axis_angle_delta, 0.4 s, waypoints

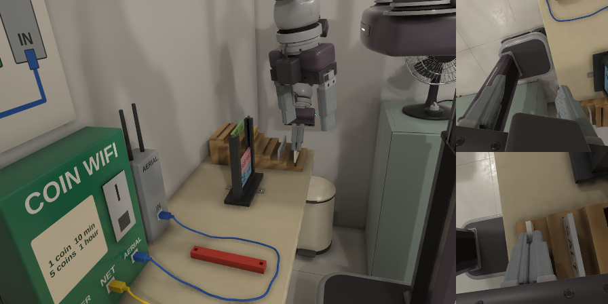R 310 -33 63, 1 51 -86, 100 -1 1, 5. L 246 360 294, -11 -12 -99, 88 -48 -4, 68. Camera 200 915 483, 31 -86 -41, -95 -30 -7

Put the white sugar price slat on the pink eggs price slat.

right position: 0.3 0.5 15.4; rotation: 0.75 0.33 0.57 0.2; gripper: 0.0
left position: -0.1 0.0 0.0
